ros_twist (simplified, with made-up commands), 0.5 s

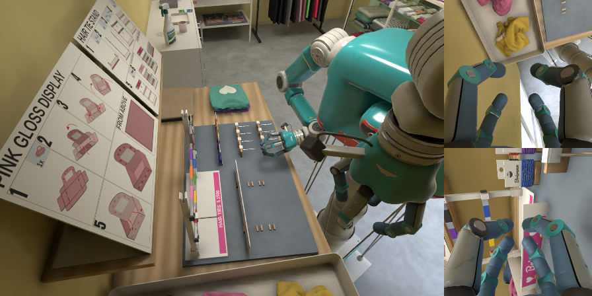R 230 -310 125, 83 -47 -29, 16 72 -68, 19, tips 0 -16 123, 16 0 123, 0 16 123, -16 0 123. L 502 142 552, 0 0 -100, 0 -100 0, 42, tips 0 28 123, 28 0 123, 0 -28 123, -28 0 123. Base. Camera 750 185 861, -37 -58 -72, -82 57 -3

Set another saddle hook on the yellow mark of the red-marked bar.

right_twist: {linear: {x: -0.193, y: -0.119, z: -0.051}, angular: {x: 0.07, y: 0.11, z: 0.00}}
right_gripper: {position: 0.019}
right_thumb: {thumb_x: 0.000, thumb_y: 0.000, thumb_z: 0.000}
right_index: {index_x: 0.000, index_y: 0.000, index_z: 0.000}
right_middle: {middle_x: 0.000, middle_y: 0.000, middle_z: 0.000}
right_ring: {ring_x: 0.000, ring_y: 0.000, ring_z: 0.000}
left_twist: {linear: {x: 0.000, y: 0.000, z: 0.000}, angular: {x: 0.00, y: 0.00, z: 0.00}}
left_gripper: {position: 0.042}
left_thumb: {thumb_x: 0.000, thumb_y: 0.000, thumb_z: 0.000}
left_index: {index_x: 0.000, index_y: 0.000, index_z: 0.000}
left_middle: {middle_x: 0.000, middle_y: 0.000, middle_z: 0.000}
left_ring: {ring_x: 0.000, ring_y: 0.000, ring_z: 0.000}
cmd_vel: {linear: {x: 0.000, y: 0.000}, angular: {z: 0.000}}
